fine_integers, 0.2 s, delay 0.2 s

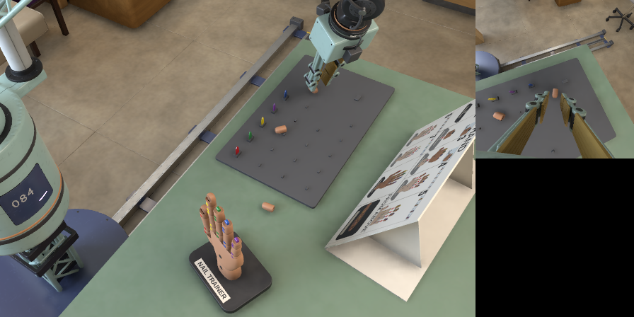R 577 643 71, -29 16 -94, 50 87 0, 32. Base. Camera 972 -275 968, -37 51 -78, 84 55 -5
57738,64272,7115,-7221,-27182,-1195,3227,0,0,0

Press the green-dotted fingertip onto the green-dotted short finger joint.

56817,64975,4149,-7218,-27251,-1254,3225,1,4,0
